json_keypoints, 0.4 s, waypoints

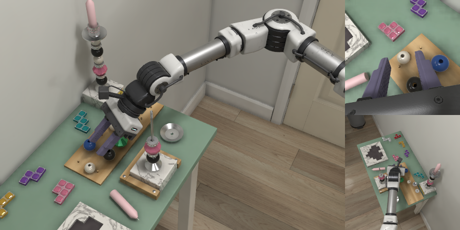R 880 230 93, 44 58 -69, 80 -60 0, 38. Camera 447 782 977, 26 -61 -75, -92 -40 1
{"arm": {"points": [827.5, 160.7, 175.4, 856.8, 247.7, 93.0, 903.0, 212.8, 92.9]}}

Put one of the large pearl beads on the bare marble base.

{"arm": {"points": [844.4, 186.8, 148.5, 872.9, 274.6, 66.5, 919.6, 240.3, 66.5]}}
